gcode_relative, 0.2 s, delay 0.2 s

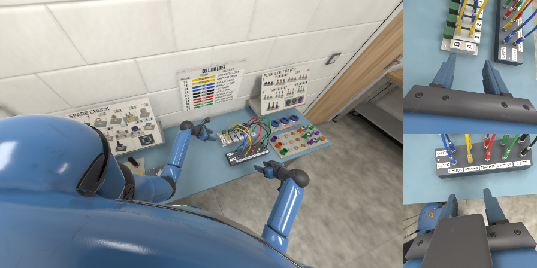R 490 -177 1010, 43 42 -80, 71 -71 0, 50. L 586 144 1004, 47 -55 -70, -76 -65 0, 50. Base. Head 22 55. Camera 97 27 1733, 53 21 -82, 37 -93 0

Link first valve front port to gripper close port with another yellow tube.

M2
